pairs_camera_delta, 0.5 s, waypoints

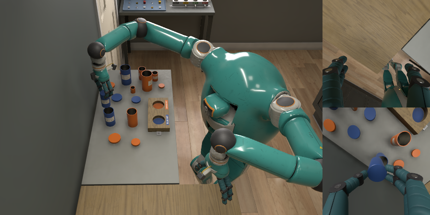R -271 -73 1365, -1 70 72, 67 53 -51, 35, tips 0 -26 145, 12 27 146, -12 26 146. L 176 261 998, -1 71 71, -59 -58 56, 126, tips 0 75 145, 12 -74 147, -12 -74 147. Base. Camera 1119, 1 -70 -71

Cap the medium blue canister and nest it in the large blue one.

R: position x=+2 y=+17 z=-11 rotation rx=-0.1 ry=+0.0 rz=+0.0 grip=-15 thumb thumb_x=+0 thumb_y=+14 thumb_z=-4 index index_x=+0 index_y=-11 index_z=-3 middle middle_x=+0 middle_y=-11 middle_z=-3 | L: position x=+0 y=+0 z=+0 | base forward=+0 left=+0 turn_left=+0.0
